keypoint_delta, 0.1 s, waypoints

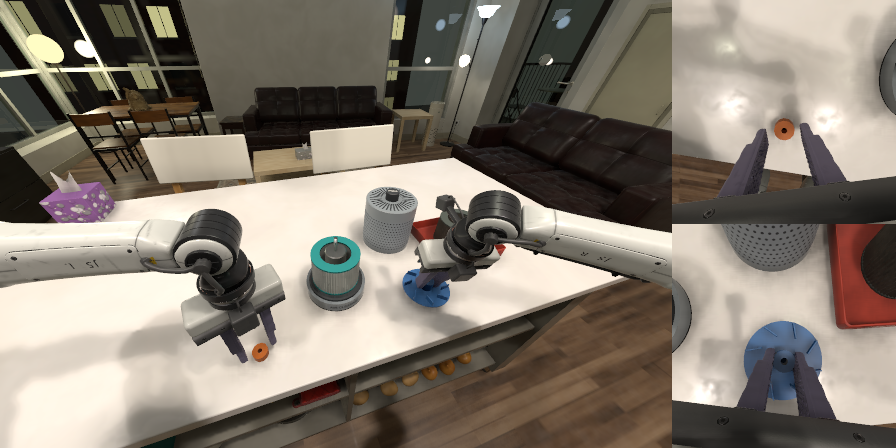R 218 435 334, -2 95 30, 100 -1 8, 26. L -148 435 190, -1 100 -1, 82 1 57, 44. Base. Head -5 38. Camera 475, 0 62 79, 100 0 0

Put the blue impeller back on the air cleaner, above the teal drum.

R468434505499501493486501501 L501523500499499501499499501 B500500500 E499497
